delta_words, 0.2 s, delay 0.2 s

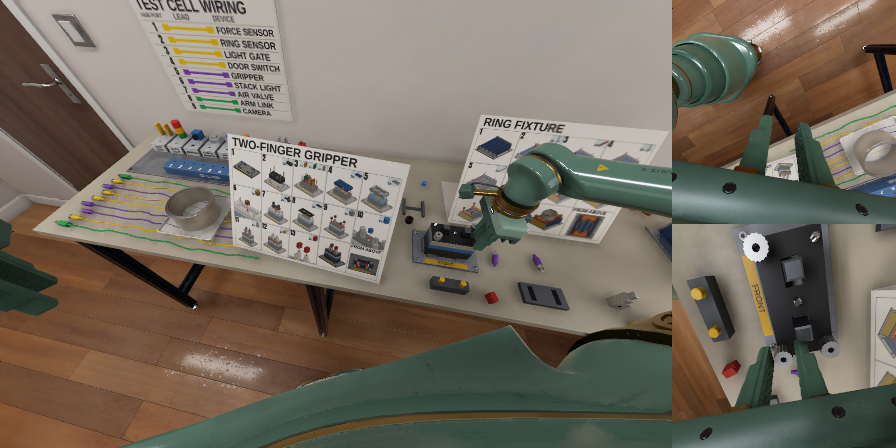R 343 453 296, 0 100 0, 17 0 98, 23. L -348 256 95, 0 100 0, -62 0 79, 25. Base. Camera 552, 0 80 61, 100 0 0

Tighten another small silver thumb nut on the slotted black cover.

R up 1 near 1 cw 29 close 7 L right 0
